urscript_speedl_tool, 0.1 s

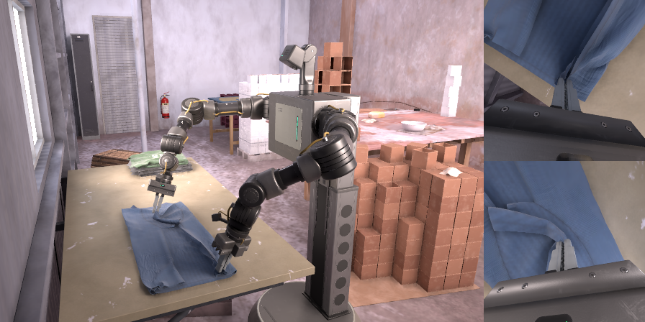R -357 623 1448, -24 89 -38, -95 -30 -10, 3. L -65 635 1035, -37 93 8, 72 23 66, 3. Base. Camera 1467, 0 27 96, 100 0 0

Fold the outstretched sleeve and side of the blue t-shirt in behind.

speedl(in_tool([0.004, 0.010, -0.003, 0.00, 0.00, 0.00]), a=5) # right
rq_move(255) # right
speedl(in_tool([0.016, -0.037, 0.005, 0.00, 0.00, 0.00]), a=5) # left
rq_move(255) # left
set_base([0.000, 0.000, 0.00])
